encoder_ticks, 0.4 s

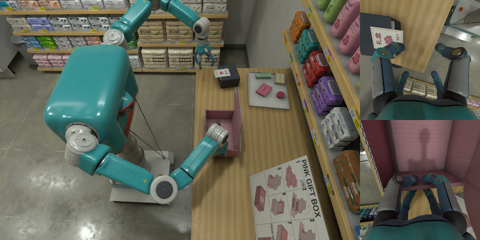R joints 64 33 -55 80 -112 85 -82, 547 -134 929, 13 14 -98, 71 -71 0, 13, tips 0 -13 122, 13 0 123, 0 13 123, -13 0 122. L joints 88 82 -96 100 -72 61 -88, 477 379 1006, 12 -18 -98, -47 -88 10, 79, tips 0 46 123, 46 0 123, 0 -46 123, -47 0 123. Torso joints 492. Base. Camera 430 -581 1891, -7 54 -84, 100 6 -5
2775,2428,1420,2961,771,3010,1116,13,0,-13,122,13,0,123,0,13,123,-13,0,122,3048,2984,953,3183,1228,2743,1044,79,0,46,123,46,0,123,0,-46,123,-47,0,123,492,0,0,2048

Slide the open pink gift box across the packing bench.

2784,2421,1420,2932,776,3006,1094,0,0,-4,117,-3,0,113,0,-2,114,2,0,114,3048,2984,953,3183,1228,2743,1044,80,0,47,123,47,0,123,0,-47,123,-46,0,123,492,0,0,2048
